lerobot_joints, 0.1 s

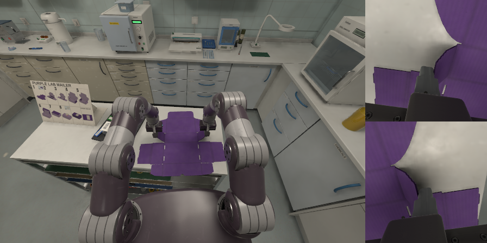R joints 0 50 20 77 -3 32 5, 522 -196 56, 1 -3 -100, -5 -100 3, 0. L joints -8 55 15 75 -3 34 8, 534 132 56, 1 3 -100, -5 -100 -3, 0. Torso joints 845. Base. Camera 19 -6 816, 63 -4 -77, -7 -100 0
{"right_j1.pos": 0.1, "right_j2.pos": 50.1, "right_j3.pos": 20.4, "right_j4.pos": 76.9, "right_j5.pos": -3.0, "right_j6.pos": 32.1, "right_j7.pos": 5.2, "right_grip.pos": 0, "left_j1.pos": -7.7, "left_j2.pos": 54.5, "left_j3.pos": 15.2, "left_j4.pos": 75.4, "left_j5.pos": -3.2, "left_j6.pos": 34.3, "left_j7.pos": 7.6, "left_grip.pos": 0, "t1.pos": 844.7, "forward.pos": 0.0, "left.pos": 0.0, "turn_left.pos": 0.0}

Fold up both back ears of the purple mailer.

{"right_j1.pos": -1.1, "right_j2.pos": 49.4, "right_j3.pos": 20.2, "right_j4.pos": 77.1, "right_j5.pos": -2.6, "right_j6.pos": 32.9, "right_j7.pos": 6.1, "right_grip.pos": 0, "left_j1.pos": -8.7, "left_j2.pos": 53.9, "left_j3.pos": 14.9, "left_j4.pos": 75.5, "left_j5.pos": -2.7, "left_j6.pos": 35.3, "left_j7.pos": 8.1, "left_grip.pos": 1, "t1.pos": 844.4, "forward.pos": 0.1, "left.pos": -0.1, "turn_left.pos": 0.0}
